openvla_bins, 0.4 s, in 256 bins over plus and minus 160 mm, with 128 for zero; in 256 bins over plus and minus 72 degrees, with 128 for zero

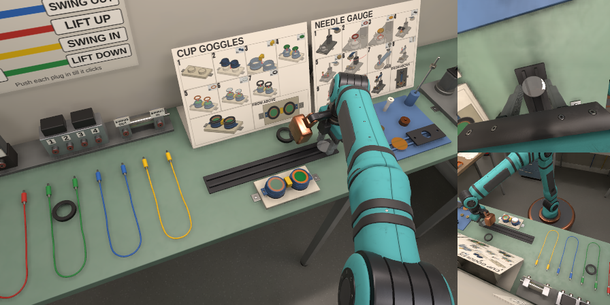R 299 -25 1022, -3 60 80, 36 76 -55, 45. Camera 821, 3 -60 -80

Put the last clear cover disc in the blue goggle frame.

127 120 113 128 128 128 90
